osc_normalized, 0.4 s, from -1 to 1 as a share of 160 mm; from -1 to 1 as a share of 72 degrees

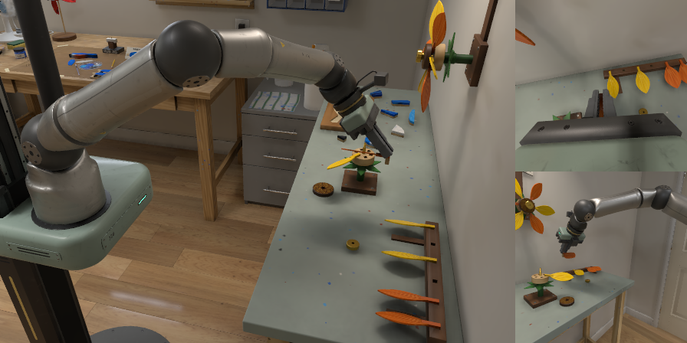R 689 253 184, 67 -8 -74, -12 -99 0, 7. Camera 638 -639 658, -23 82 -53, 97 26 -1

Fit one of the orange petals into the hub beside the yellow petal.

[-0.303, 0.573, 0.003, -0.001, 0.006, -0.032, 1.00]
